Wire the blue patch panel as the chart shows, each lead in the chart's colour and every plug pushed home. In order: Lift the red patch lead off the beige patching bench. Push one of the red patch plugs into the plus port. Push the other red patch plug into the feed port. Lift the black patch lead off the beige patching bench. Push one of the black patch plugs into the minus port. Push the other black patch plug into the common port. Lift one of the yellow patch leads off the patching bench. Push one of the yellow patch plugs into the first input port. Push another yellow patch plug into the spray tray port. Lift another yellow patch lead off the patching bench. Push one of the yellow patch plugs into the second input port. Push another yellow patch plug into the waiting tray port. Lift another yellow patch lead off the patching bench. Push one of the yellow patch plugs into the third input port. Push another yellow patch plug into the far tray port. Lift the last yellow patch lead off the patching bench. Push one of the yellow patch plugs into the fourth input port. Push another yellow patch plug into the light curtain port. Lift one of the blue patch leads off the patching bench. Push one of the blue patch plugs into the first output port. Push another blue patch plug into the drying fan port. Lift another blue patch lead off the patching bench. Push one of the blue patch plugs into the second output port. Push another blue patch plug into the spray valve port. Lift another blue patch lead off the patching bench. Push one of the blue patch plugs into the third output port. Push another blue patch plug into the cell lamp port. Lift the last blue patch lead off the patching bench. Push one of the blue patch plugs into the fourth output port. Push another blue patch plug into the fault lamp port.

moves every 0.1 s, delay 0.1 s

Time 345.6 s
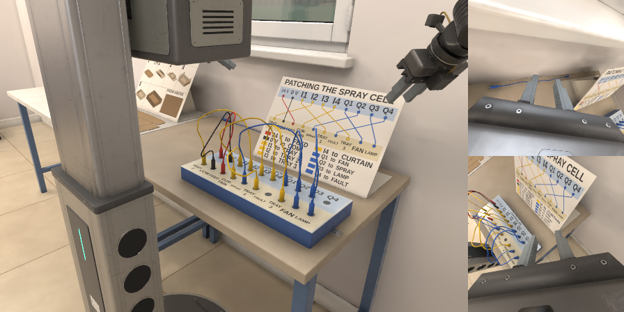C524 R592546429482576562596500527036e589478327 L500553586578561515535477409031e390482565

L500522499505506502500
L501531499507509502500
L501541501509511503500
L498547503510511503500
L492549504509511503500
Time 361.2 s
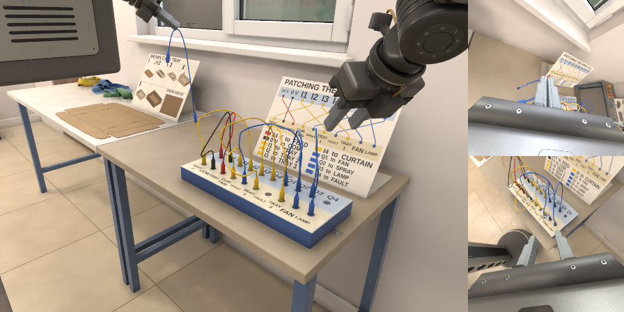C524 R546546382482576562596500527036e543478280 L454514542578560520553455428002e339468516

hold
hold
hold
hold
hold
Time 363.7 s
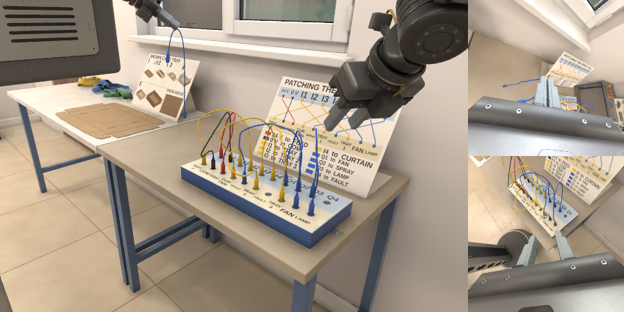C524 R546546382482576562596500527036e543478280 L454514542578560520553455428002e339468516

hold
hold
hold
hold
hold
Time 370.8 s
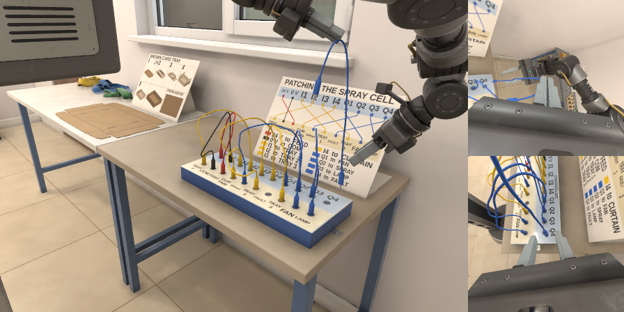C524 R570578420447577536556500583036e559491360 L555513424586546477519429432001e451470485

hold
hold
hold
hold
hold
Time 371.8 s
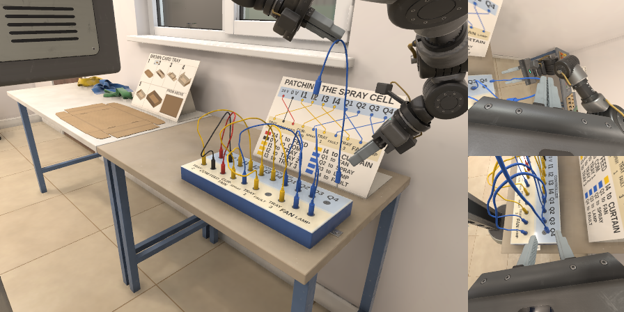C524 R570578420447577536556500583036e559491360 L555513424586546477519429432001e451470485

hold
hold
hold
hold
hold
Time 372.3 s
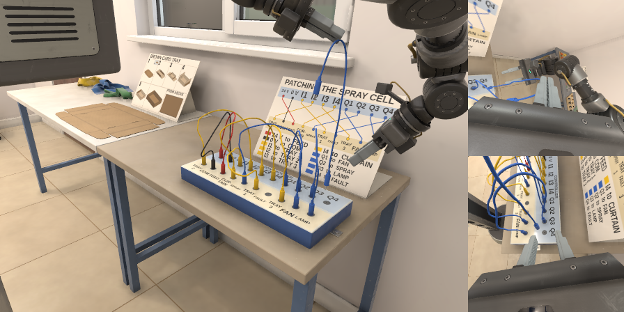C524 R570578420447577536556500583036e559491360 L555513424586546477519429432001e451470485

hold
hold
hold
hold
hold
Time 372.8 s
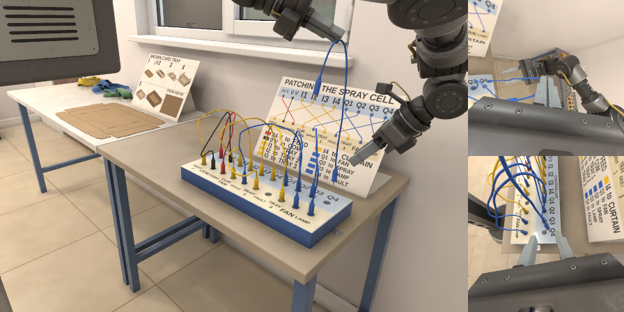C524 R570578420447577536556500583036e559491360 L555513424586546477519429432001e451470485

hold
hold
hold
hold
hold
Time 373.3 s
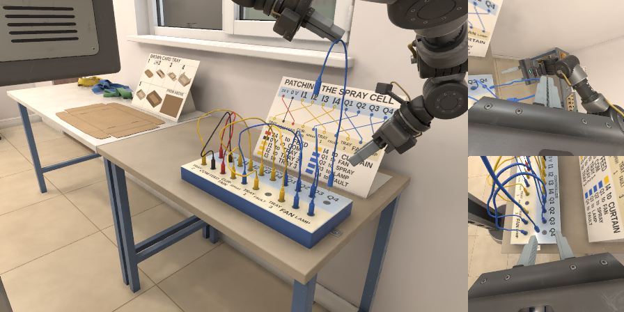C524 R570578420447577536556500583036e559491360 L555513424586546477519429432001e451470485

hold
hold
hold
hold
hold
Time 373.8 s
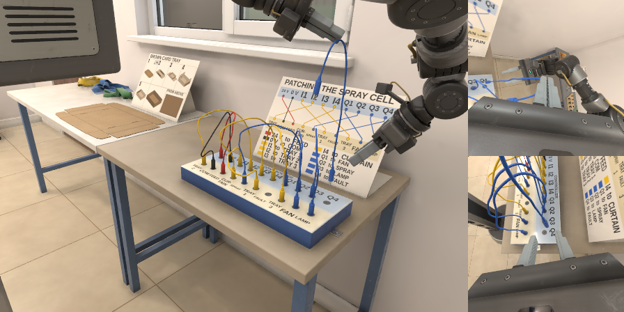C524 R570578420447577536556500583036e559491360 L555513424586546477519429432001e451470485

hold
hold
hold
hold
hold
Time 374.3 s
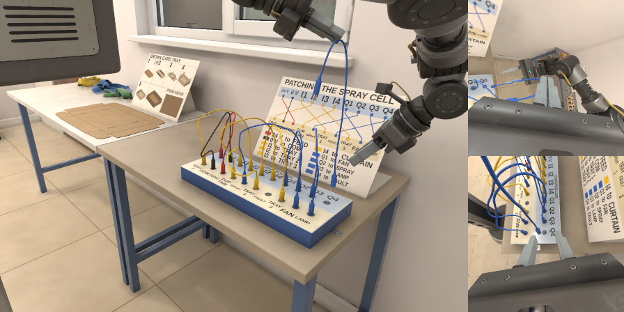C524 R570578420447577536556500583036e559491360 L555513424586546477519429432001e451470485

hold
hold
hold
hold
hold
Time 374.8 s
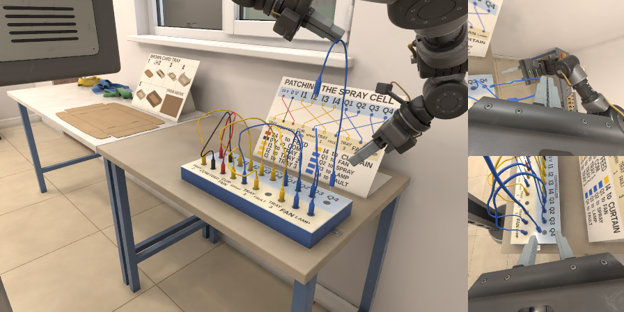C524 R570578420447577536556500583036e559491360 L555513424586546477519429432001e451470485

hold
hold
hold
hold
hold
hold
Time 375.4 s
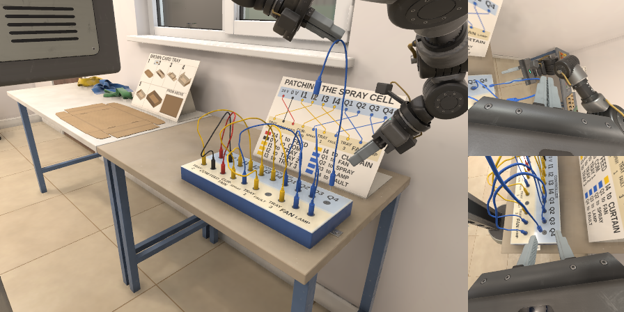C524 R570578420447577536556500583036e559491360 L555513424586546477519429432001e451470485

hold
R499500500
R497503499500500501500
R494506499499500501500
R491511499498500502500
R487515499497500502500
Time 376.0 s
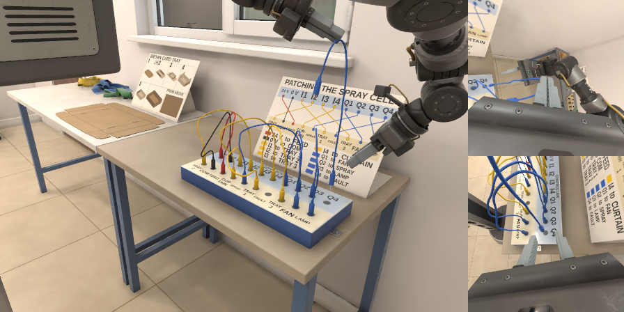C524 R569580420446577535556501583036e559492360 L555513424586546477519429432001e451470485

R485519501497500502500
R484520503498500501500
R485519505
R488516505499500500500
R491511504
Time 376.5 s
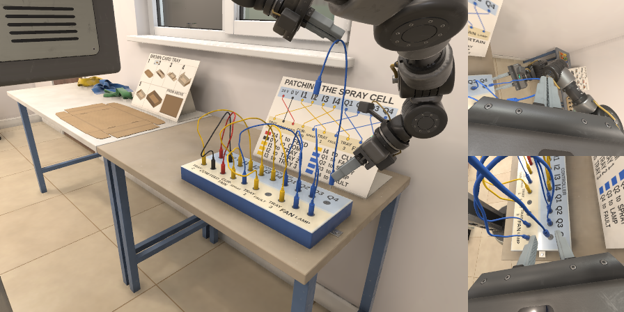C524 R562589421444576532556506583036e557498362 L555513424586546477519429432001e451470485

R495507503
R497503502
hold
R500500500
hold
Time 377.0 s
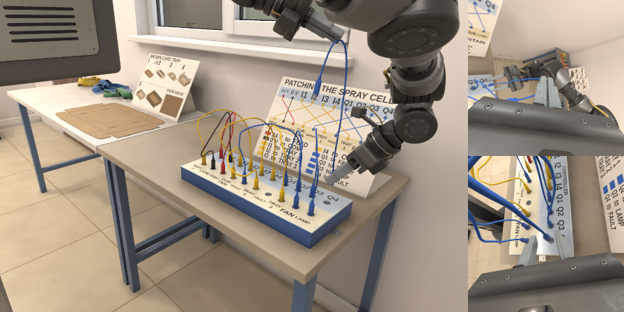C524 R560592422444577532556506583036e556500363 L555513424586546477519429432001e451470485

hold
R499500500500500500464
hold
hold
hold
hold
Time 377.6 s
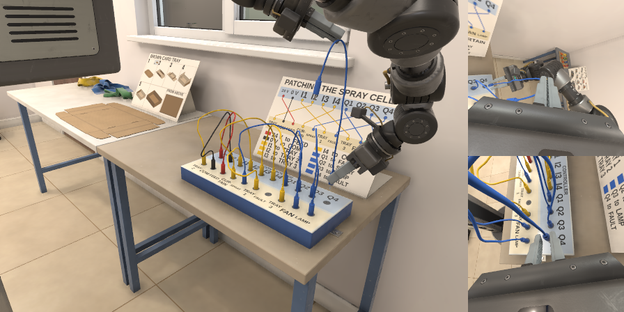C524 R560592422444577532556506582012e556500363 L555513424586546477519429432001e451470485

hold
hold
R500499500
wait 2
R500500500
L500500500
R499503500501500499500 L499502500
R499506501502500498500 L498506501
R499511501503500498500 L495511501
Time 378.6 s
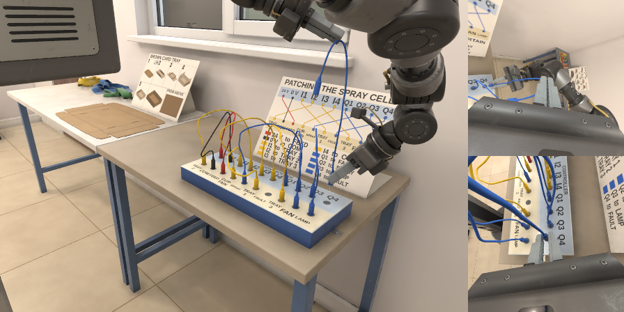C524 R560593422445577533556505583011e556501363 L555514424586546477519429432001e451471485

R499514501503500498500 L493515501
R499517501502500498500 L491520502
R500516501 L490523503
R500514501501500499500 L490524502
R499512501 L490523502
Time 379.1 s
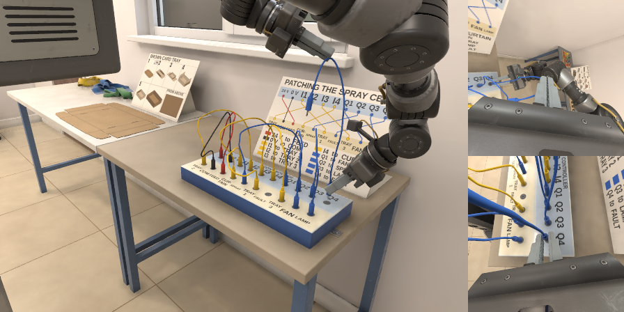C524 R560600423447577535556501583011e555506363 L551523425586546477519429432001e449477487

R499510500 L491522502
R500510500 L492519501e496511504
R500510500 L494513501e498507501
R500510500 L497509501e498505502
R500509500 L499505501e499502501
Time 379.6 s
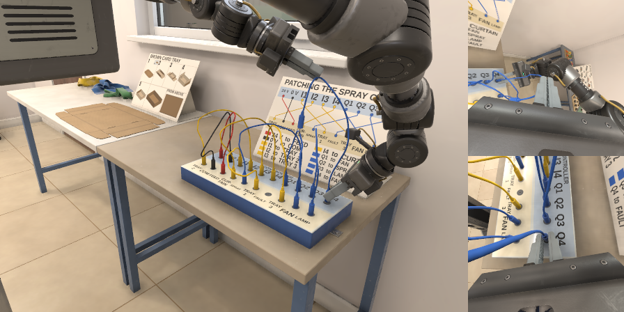C524 R559605423447577536556500583011e552510366 L547533426586545477519429432001e447484489

R500508500
R500506500
hold
hold
hold
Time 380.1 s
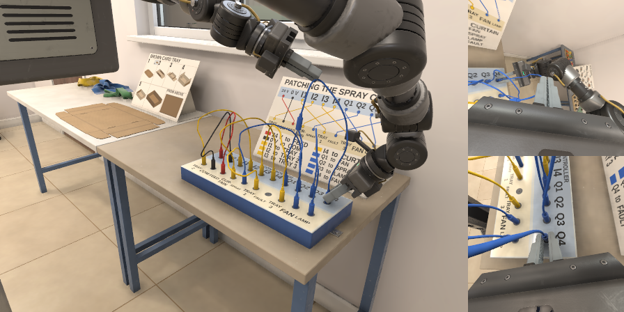C524 R559605423447577536556500583011e552511366 L546533426586545477519429432001e447484490

hold
hold
L503501502
hold
hold
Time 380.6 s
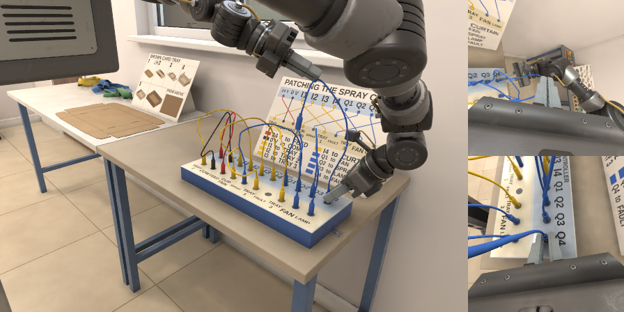C524 R559605423447577536556500583011e552511366 L547533426586546477519429432001e447484490

hold
R500504500
R500502500499500499515
hold
hold
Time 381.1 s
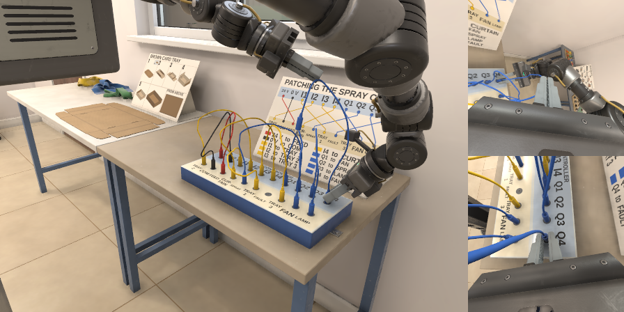C524 R559605423447577536556500583011e552511366 L547534426586546477519429432001e447484489

hold
hold
hold
hold
hold
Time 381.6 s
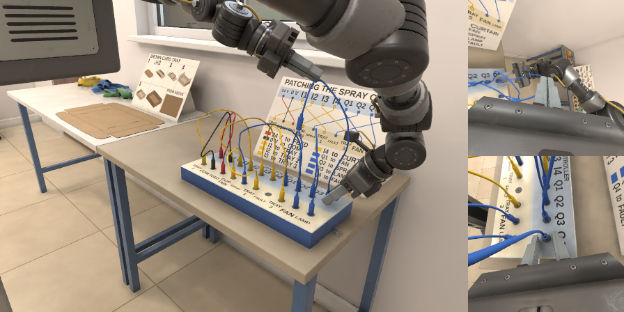C524 R559606423447577535556500583026e552511366 L547533426586546477519429432001e447484489

R503496498
R506492496500500500504
R511484492
R515477489
R521468486
R524463484500500500504
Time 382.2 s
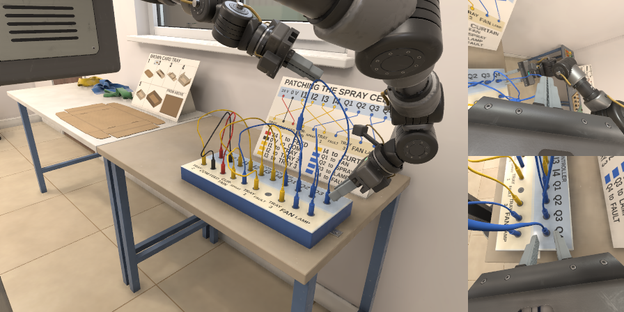C524 R564599419447577535556500583030e556504362 L547534426586546477519429432001e447484489

R525457483500501501500
R524454484500503501500
R520451487500505500500
R516448490500506500500
R511445493500508500500
